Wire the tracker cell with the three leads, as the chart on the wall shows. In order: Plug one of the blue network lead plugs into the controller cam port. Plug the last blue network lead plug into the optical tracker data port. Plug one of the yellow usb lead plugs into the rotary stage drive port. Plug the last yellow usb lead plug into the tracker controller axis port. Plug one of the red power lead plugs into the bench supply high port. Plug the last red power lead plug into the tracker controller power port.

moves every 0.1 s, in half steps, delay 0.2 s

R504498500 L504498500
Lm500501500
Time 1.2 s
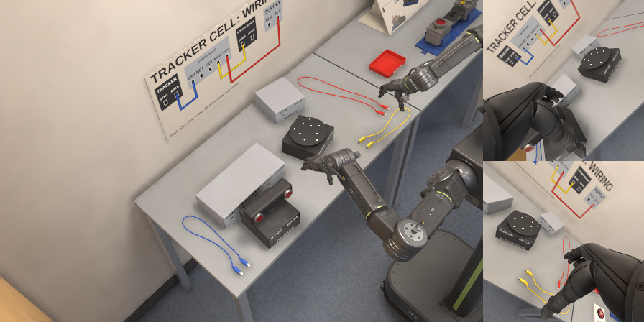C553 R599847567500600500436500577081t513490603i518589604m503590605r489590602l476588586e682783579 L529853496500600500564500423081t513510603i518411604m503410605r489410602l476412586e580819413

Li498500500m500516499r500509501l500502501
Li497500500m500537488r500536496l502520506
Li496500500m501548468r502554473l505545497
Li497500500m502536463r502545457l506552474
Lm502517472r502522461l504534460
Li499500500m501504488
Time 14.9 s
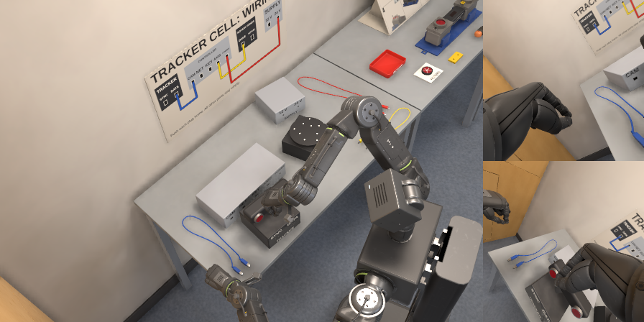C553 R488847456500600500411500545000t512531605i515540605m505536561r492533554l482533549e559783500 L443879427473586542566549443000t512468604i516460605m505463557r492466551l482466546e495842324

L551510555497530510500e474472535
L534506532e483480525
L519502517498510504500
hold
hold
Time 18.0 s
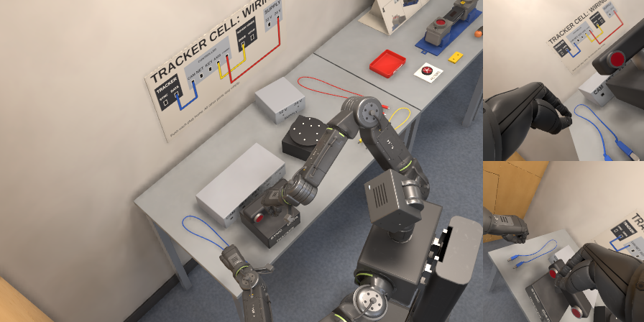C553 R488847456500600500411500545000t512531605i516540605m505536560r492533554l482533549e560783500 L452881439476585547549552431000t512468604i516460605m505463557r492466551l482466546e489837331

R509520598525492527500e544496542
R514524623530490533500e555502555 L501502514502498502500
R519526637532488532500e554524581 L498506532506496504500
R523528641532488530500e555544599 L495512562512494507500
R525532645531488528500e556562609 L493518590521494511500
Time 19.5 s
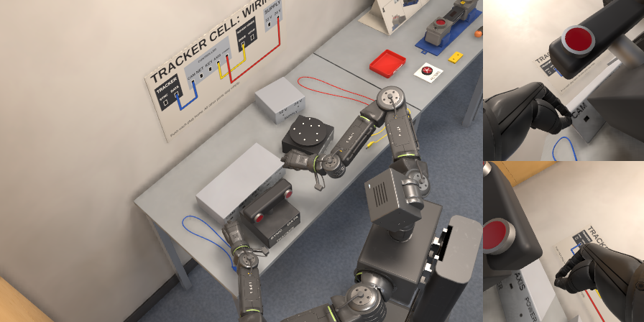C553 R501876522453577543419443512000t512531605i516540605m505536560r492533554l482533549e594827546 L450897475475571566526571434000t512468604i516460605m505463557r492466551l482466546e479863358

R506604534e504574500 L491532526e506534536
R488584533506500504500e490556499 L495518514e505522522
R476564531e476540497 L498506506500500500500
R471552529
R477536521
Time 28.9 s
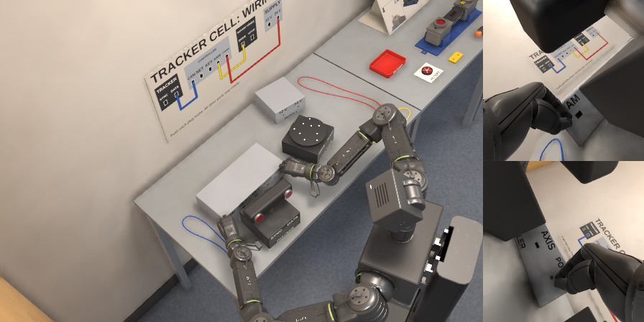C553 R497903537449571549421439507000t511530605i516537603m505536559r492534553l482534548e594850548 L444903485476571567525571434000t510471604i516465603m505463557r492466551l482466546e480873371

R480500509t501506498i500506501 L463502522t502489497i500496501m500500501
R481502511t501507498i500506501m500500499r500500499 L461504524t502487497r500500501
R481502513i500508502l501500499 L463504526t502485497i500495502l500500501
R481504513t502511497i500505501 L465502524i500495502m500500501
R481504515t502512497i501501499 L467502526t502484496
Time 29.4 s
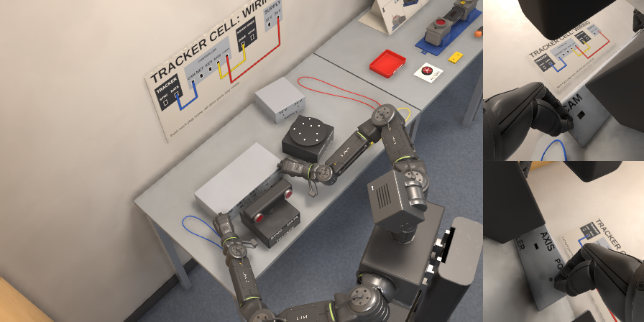C553 R494903537449571549421439507000t511527605i516533602m505536558r492534552l482534547e593850547 L440903487476571566525571434000t511475605i516470600m505463558r492466551l482466547e481875375

R481504515t502513497i500500499 L469502526t502484496
R481504515 L469504526i500496502
R483504515t502514497 L473504521t502483496
R485504515m500500501 L475504519
R487504515i500499499l500500501 L481504517
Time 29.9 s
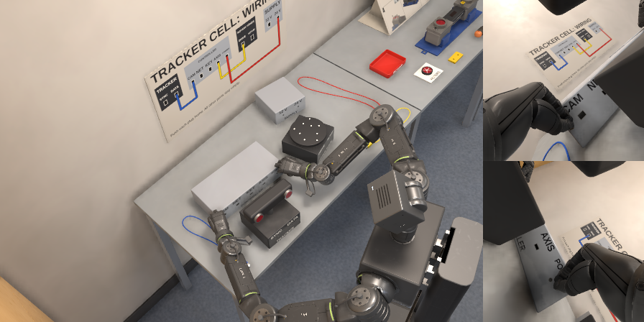C553 R492903538449571549421439507000t511527605i516533602m505536558r492534552l482534547e591850547 L435903490476571566525571434000t511474606i516470601m505463559r492466552l482466547e481876380

Rt502514496 Lt502483496i499497501
Rt502514496
R493504510t502515496i500497499 L491502510
hold
hold
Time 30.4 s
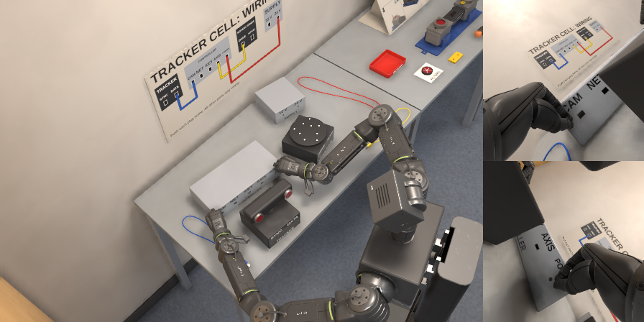C553 R491903539449571549421439507000t511528605i516534602m505536559r492534552l482534548e590850547 L434903491476571566525571434000t511473606i516468601m505463559r492466552l482466547e482877382

hold
R493502512 L492502508
R491502514 L489502511
R487504517 L485502515
R485504517 L483502515
R485504517 L485502515
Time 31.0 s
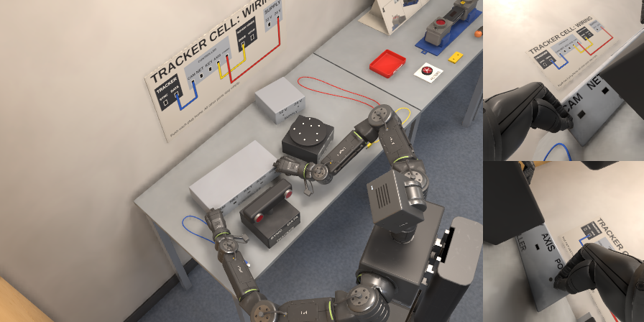C553 R491903539449571549421439507000t511528606i516534602m505536559r492534552l482534548e590850547 L433903492476571566525571434000t511473606i516469601m505463559r492466552l482466547e482878383

R487504517 L485504515
hold
L491504510
hold
R493504510
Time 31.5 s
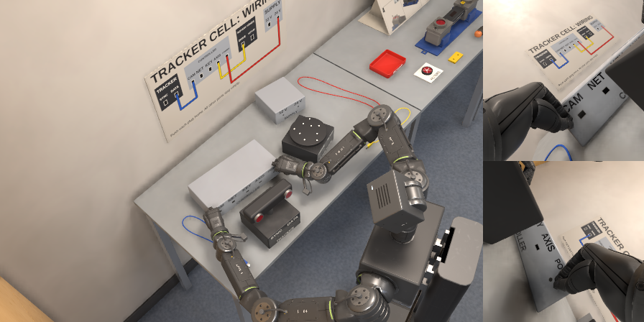C553 R490903540449571549421439507000t511528606i516533602m505536559r492534552l482534548e589850547 L432903493476571566525571434000t511473606i516468601m505463559r492466552l482466547e483878385

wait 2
R506502496e502492502 L506498494
R521494481 L519492477
R540472462 L530468454t503484496i500500501
R555446445t503507498i500503501r500500501 L539444434t504485496
R559434441t503506499i499503501m500500501 L538434428t503495499i499495502m500500501r500500502l500501501
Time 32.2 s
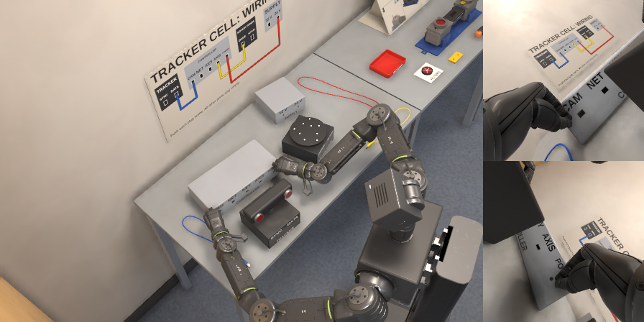C553 R491903538450571549421439507000t510531605i515537603m505536559r492534552l482534548e591849548 L433903491475571566525571434000t509469605i515464603m505463559r492466552l482466547e481876380

R552438449i500501500m500500502r500500502l500499501 L531442434t504486496i501506498m500500502
R532460468t503515495i501490496m500500501r500500501 L518464459t504485495i501509496m500500501r500500501
Rt504515494i502488495m500500499r500500499l500500499 L509482480m500500499r500500499l500500499
Rt504516494i502488495m500500498r500500498 Lt504495499i500501500m500500499
Rt504503499i500501500m500500498r500500498 L502496496t505490497i501506498m500500497r500500498l500499498
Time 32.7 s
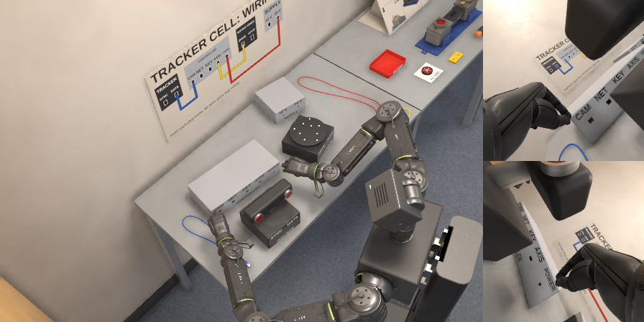C553 R500893530449570550421439507000t509534604i515539604m505536560r492534553l482533548e598847548 L438893481475571566525571434000t508465604i515461604m505463560r492466553l482467548e477864367

Rt503500500i499504501m500501500r499500500 Lt504498500i500498501r500500498
Rm500500502r500500502l500500501 Lt504499500i500497501m500500501r499500500l501500500
Rl500500502 Lm500500503r500500502l501501502
Rt502503499i500502500r500500502 Lt503496499i501500500r500500503l500501503
R500500498m500500501 Lt503495498i501503499l500500502
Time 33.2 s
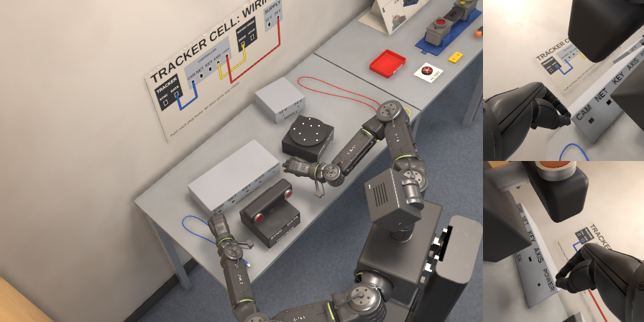C553 R500892530449570550421439507000t510532605i515539604m505537560r492534553l482533548e598847548 L438893480475571566525571434000t509466605i515458605m505463559r492466552l482467547e477864366

R500498496 Lt503494498
R500498496t502504499l501500500 Li500504498m500500499r500500499l500499499
Ri500501500 Lm500500498r500500498l500500498
Rm500500499 Ll500500498
Ri500502500r500500499 Lt502495498m500500498r500500498
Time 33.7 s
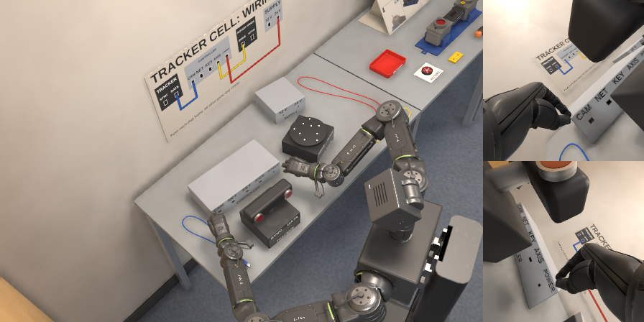C553 R500892529449570550421439507000t510531605i515539604m505537561r491534554l482533549e598847548 L438893480475571566525571434000t510465604i515458605m505463560r492466553l482467548e477864366

Li501503499
Lr500499499
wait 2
Lt502496499l501499499
Ri500502501
Rt502502499i500505501 Lt502499499i500501499
Rt502496500i500511502m500500501r500500501 Lt502507500i499493501m500500502r500500502l500500501
Rt502489500i499517502m500500502l500500501 Lt502515500i498485501m500500504r500501504l500501503
Rt501488500i499518501r500500502 Lt501516500i498483501m500500505
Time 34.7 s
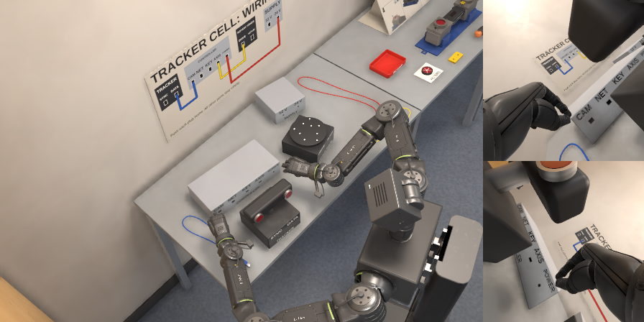C553 R500892529449570550421439507000t510532604i515540605m505537560r491534554l482533549e598847548 L438893480475571566525571434000t510465604i516458605m505463558r492465551l482466546e477864366

Rt501492500i498513499 Lt500511500i498488500m500500503l500501502
Ri498505499 Li499495500l500500501
Lt501501501i499499500r500500501l500500501
hold
hold
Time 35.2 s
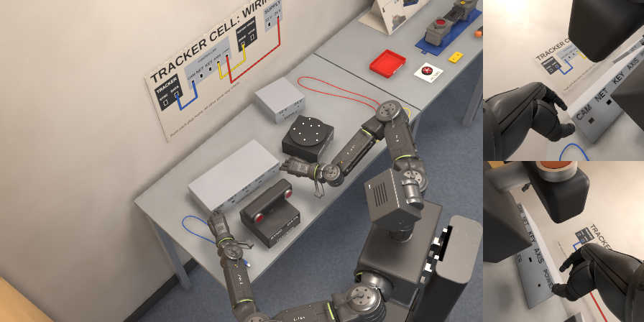C553 R500892529449570550421439507014t512521604i513558606m505537562r492534555l482533550e598847548 L438893480475571566525571434016t511481604i514441606m505463562r492466555l482467549e477864366

Rt500501500 Li500501500
Lt500499500i499501500
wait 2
R500496498 L502496498
R498480492500496498500 L506484492502498506500
R495458482500494496500 L507468486505498516500
R490426468500488492500e498462500 L511446475507496528500e502488468
R484400455499484490500 L514428465510496538500e504486460
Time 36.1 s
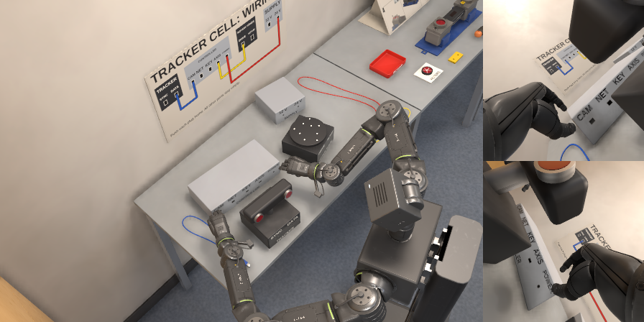C553 R500891529449571549421439506014t512521604i513558606m505537562r492534555l482533550e598847548 L438892480474570567524571434015t512480605i512441606m505463562r492466556l482467550e477863366

R481384443501480488500 L518416457512496543500
R479378433501478486500 L520414453512498545500
R478380423501476484500 L520414451510498548500
R476386413501474482500 L519418447509500550500
R475396403503470480500e447416481 L517420445507502550500
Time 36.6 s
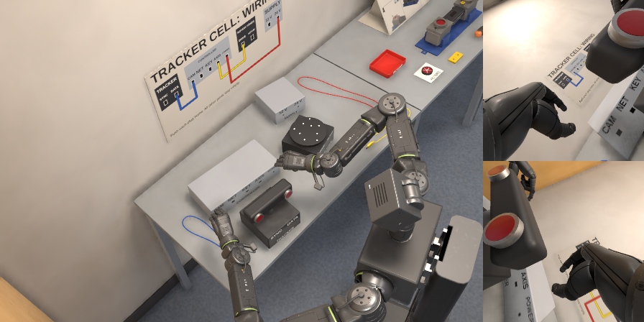C553 R495869518450575543416446496013t512521604i513558606m505537562r492534555l482533550e595835547 L440875472454554570503580440015t512480605i512441606m505463562r492466556l482467550e479860355

R473410393505468478500e436408471 L517424443505504550500e523508447
R470428381505466476500 L517428441503506550500e525510449
R468448373507464476500 L517434441501506550500e527512449
R463474368509464476500 L515438441499506550500e526502451
R461500368509464476500 L515442441495506550500e522478451
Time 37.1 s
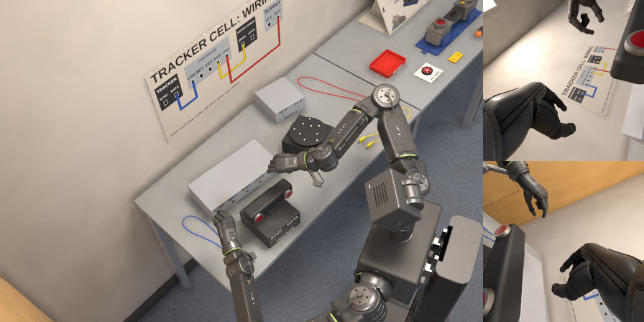C553 R490853499453581535412458478013t512521604i513558606m505537562r492534555l482533550e586821544 L443861462441536572477579443015t512480605i512441606m505463562r492466556l482467550e482861346

R459526370509464476500 L515446443490506549500
R460546376511466477500 L515452445488506549500
R458566386511466479500 L515458449484504547500
R457580394511468481500 L514464451482504547500
R455592404509470484500e399526435 L512468455480502545500
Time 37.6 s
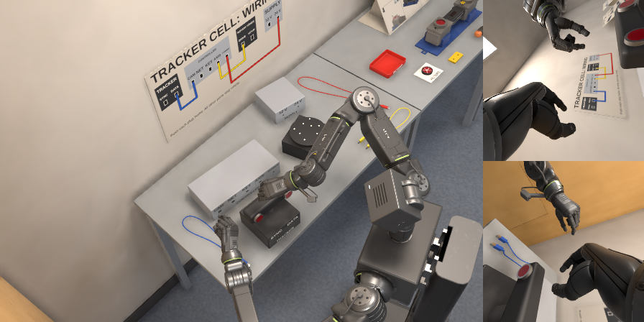C553 R481857471460587530415478452013t512521604i513558606m505537562r492534555l482533550e561810530 L445849449434516573448561440015t512480605i512441606m505463562r492466556l482467550e488853334

R455600410509472486500 L510472457478498545500
R454608420509472486500 L506476464478496543500
R454612426509472488500 L506480468478494541500
R453616434509474490500 L505486476480494535500
R453620440509476490500e429568434 L505490484483494529500
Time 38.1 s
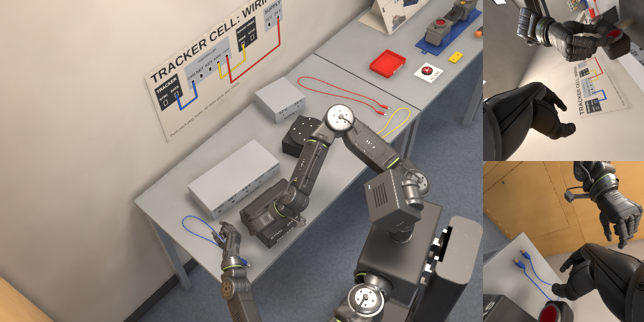C553 R471877453465589530424491435013t512521604i513558606m505537562r492534555l482533550e542816517 L446843441430506571434534433015t512480605i512441606m505463562r492466556l482467550e492844327

R456620454508480492500e441568441
R460618468506484494500e451572450 L504496496e504486500
R471604485504488498500e466572468
R482584499e479562483
R492556506e490540493
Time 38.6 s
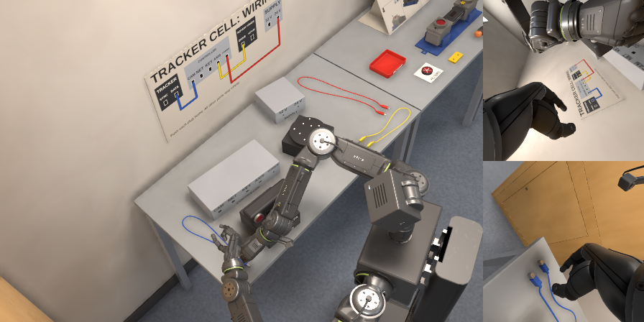C553 R463898444467589530433500426013t512521604i513558606m505537562r492534555l482533550e532826507 L446842438428502569433521429015t512480605i512441606m505463562r492466556l482467550e494842325

Re496522498
L504498502
hold
hold
hold
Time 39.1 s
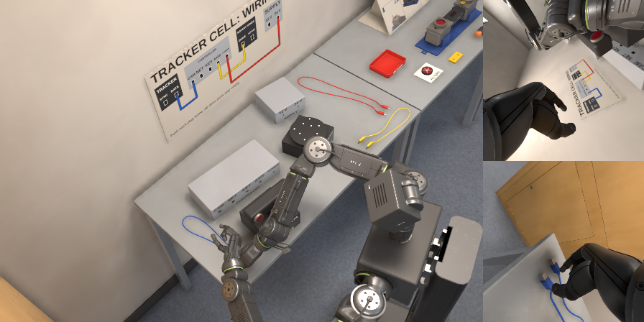C553 R461907444466589530435500424013t512521604i513558606m505537562r492534555l482533550e529834505 L446842438428502569433520429015t512480605i512441606m505463562r492466556l482467550e494841325

hold
hold
R504498502 L504500504
R504498504 L506500504
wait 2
L504498502
hold
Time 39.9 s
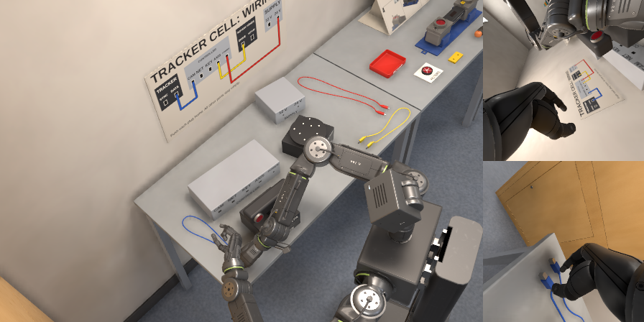C553 R461907445466589530435500424013t512521604i513558606m505537562r492534555l482533550e529834505 L447842439428502569433521429015t512480605i512441606m505463562r492466556l482467550e494841325

hold
R500512504
R498524506498500502500
R496534508
R497536510
R496534508
R498528506
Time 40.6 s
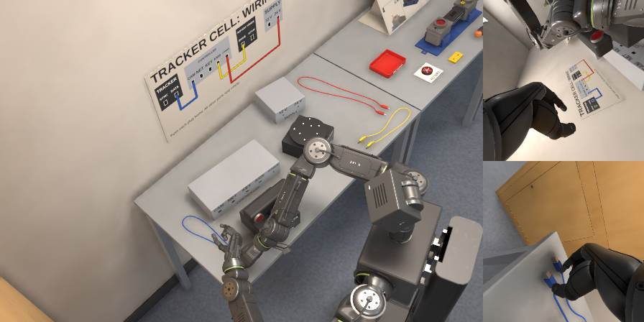C553 R460910445465589529435499424013t512521604i513558606m505537562r492534555l482533550e529838506 L447842439428502569433521429015t512480605i512441606m505463562r492466556l482467550e494841325

R500518504
hold
hold
hold
R502500500500502500500t501502500i500496499
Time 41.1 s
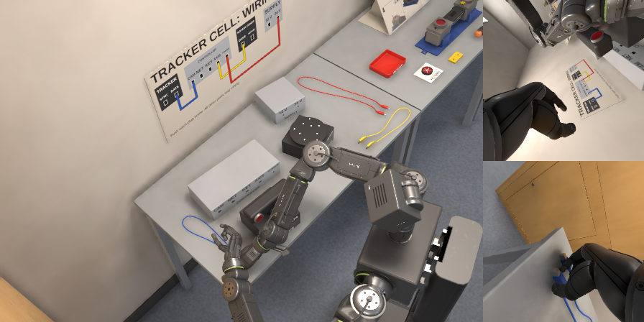C553 R460915446465589529435499424013t512521604i513558606m505537562r492534555l482533550e529841506 L447842439428502569433521429015t512480605i512441606m505463562r492466556l482467550e494841325

Rt501505500i500494500
hold
Ri500495500
R502500502t500504500i501493500
Rt500504500i501493499
Rt500504500i501493500
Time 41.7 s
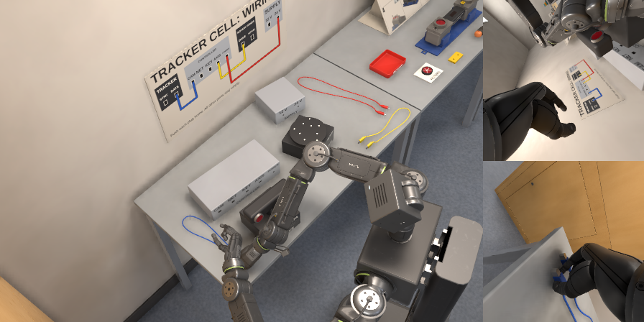C553 R460915446465589529434499425007t513525604i513553606m505537562r492534555l482533550e529841505 L447842439428502569433521429015t512480605i512441606m505463562r492466556l482467550e494841325

Rt500501500
Rt500505498i501493497r500500499
Rt501510496i502489495m500500497r500500497l500500498
Rt501512496i502489495
Ri502489496l501500498
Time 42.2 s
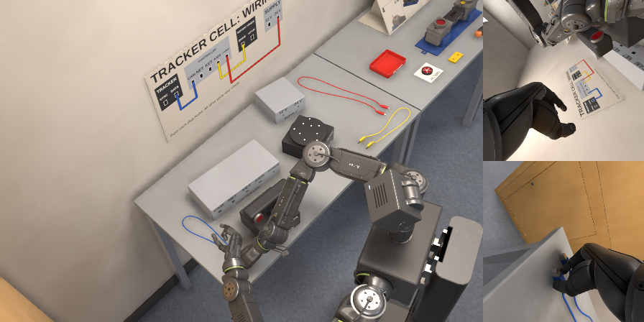C553 R460915446465589529434499425003t512527605i513548607m505537562r492534555l482533550e529841505 L447842439428502569433521429015t512480605i512441606m505463562r492466556l482467550e494841325

Rm500500497r500500498l501501498
Rt502513496i502487495r500500498
Rt502516494i503483493m500500497r500500498l500500498
R502498500t502517494m500500497r500500498l500500498
R504482500r500500498
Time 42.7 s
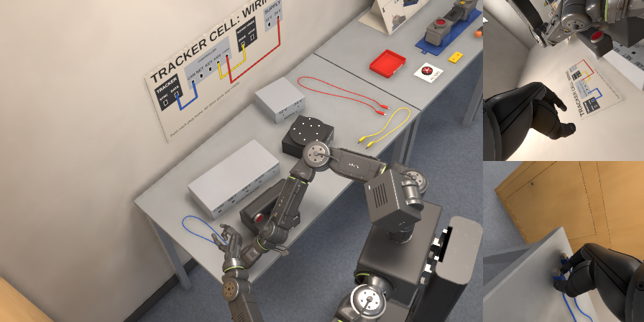C553 R459915446465589529434499425002t512528604i513548606m505537557r492534551l482534546e529841506 L447842439428502569433521429015t512480605i512441606m505463562r492466556l482467550e494841325

R508458498i503482493m500500498r500500498l500500498
R514424493t502511497i502487496m500500498r500501498e506444504
R518398491498502500500t502507498i501492497l500501498e510426503
R506386502490508497500m500501499l500501499e516420507
R487386519482518493500t502510497i501490496r500501499e521430513
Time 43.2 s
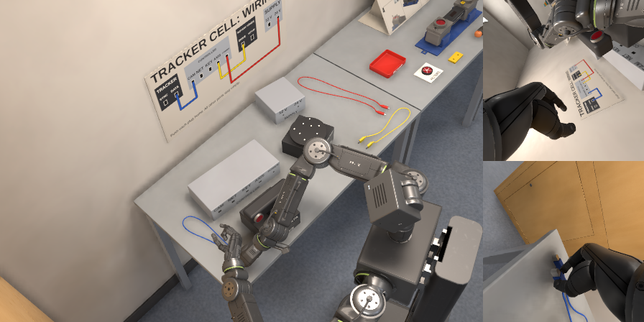C553 R461906446465589529434499425002t512528604i514547606m506537554r492535548l482534544e530834506 L446842439428502569433521429015t512480605i512441606m505463562r492466556l482467550e494841325

R468398538473526489500t502512497i501488496e521446515
R456410546469530490500t501508498i500491497
R452424548467532488500i501491497
R452430544465534488500
R456440540465534488500
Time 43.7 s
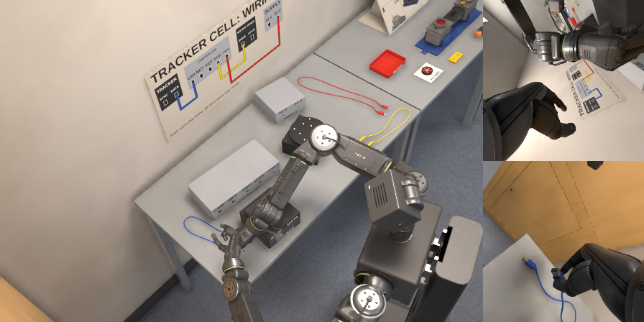C553 R456888450474594520424493436002t513528604i513548606m506538553r492536547l482535543e533825509 L447842439428502569433521429015t512480605i512441606m505463562r492466556l482467550e494841325

R460444536465536490500 L504500500
R464452532465536490500 L510508499502498496500
R465456528465536490500 L520522499503498490500
R469460524465536490500 L542542500509496480500e511540489
R471462519467536490500 L566556501513496475500e517552485
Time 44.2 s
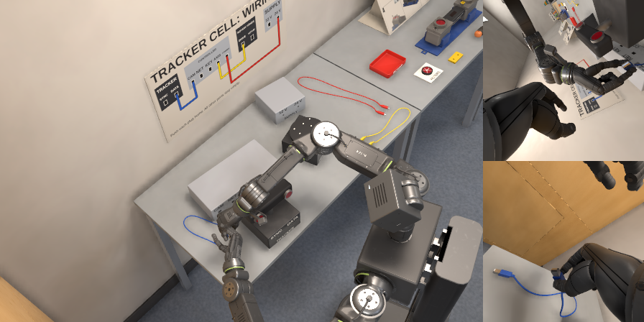C553 R447877457485599502410487458002t513528604i513548606m506538553r492536547l482535543e535824511 L447843439427502569433522429015t512480605i512441606m505463562r492466556l482467550e494841325

R475466517467536490500 L583558518507498486500
R479470515467536490500 L588550538498500500500
R481474513467536490500 L561536561491502514500
R483476511467536490500e498498492 L526524575487504523500
R486478509467536490500e498494492 L494514574489504521500
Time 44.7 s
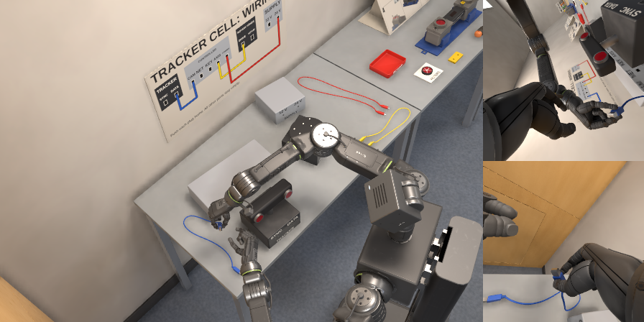C553 R442870460491598482402488485002t513528604i513548606m506538553r492536547l482535543e534825510 L459853441426506568437531429015t512480605i512441606m505463562r492466556l482467550e496850323

R488478507467538490500 L475506561
R492480504467538490500 L478502539496502506500
R496480502467538490500 L487498521
R500482502467536490500
R502482504467536490500
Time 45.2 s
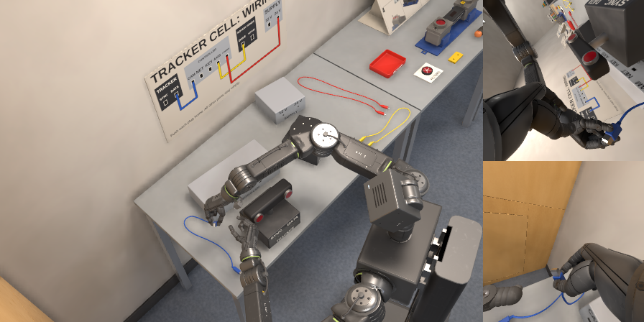C553 R438866461491592461401497515002t513528604i513548606m506538553r492536547l482535543e534824509 L457856454428502569433520429015t512480605i512441606m505463562r492466556l482467550e488853334

R506484504467536488500
R508484504469536488500
R510484503469536488500
R512484503469538488500
R516484503467538488500e510482507
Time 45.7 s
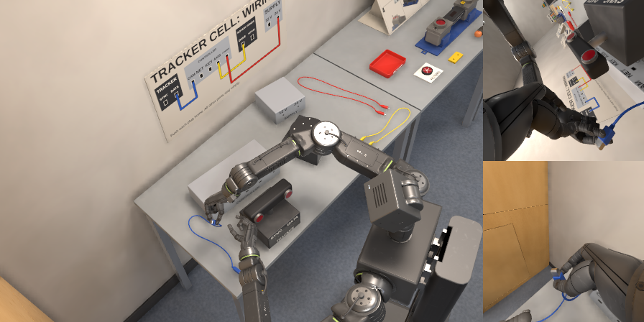C553 R439862461486582445408510539002t513528604i513548606m506538553r492536547l482535543e535823510 L457855454428502569433520429015t512480605i512441606m505463562r492466556l482467550e487853334

R520482503467536486500
R522482505467536486500
R524480507469536486500
R526480507469536486500
R530478506469536486500
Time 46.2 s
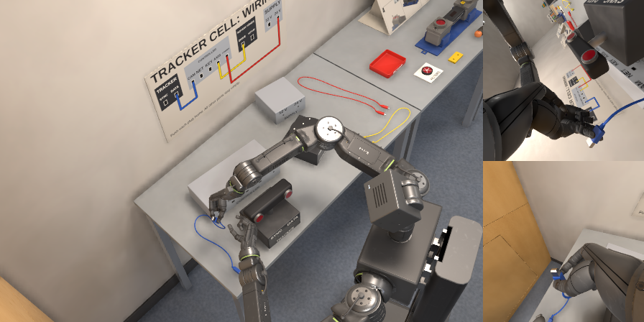C553 R441859461478571433421527555002t513528604i513548606m506538553r492536547l482535543e537820512 L457855454428502569433520429015t512480605i512441606m505463562r492466556l482467550e487853334

R532478508467536486500
R535476510469534488500
R531478510473530489500
R526482509480524491500
R518488505486516493500
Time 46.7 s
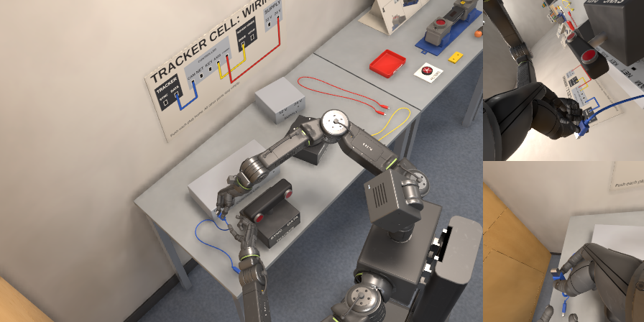C553 R447854462465557426441548565002t513528604i513548606m506538553r492536547l482535543e542816517 L457855454428502569433520429015t512480605i512441606m505463562r492466556l482467550e487853334

hold
hold
hold
hold
hold
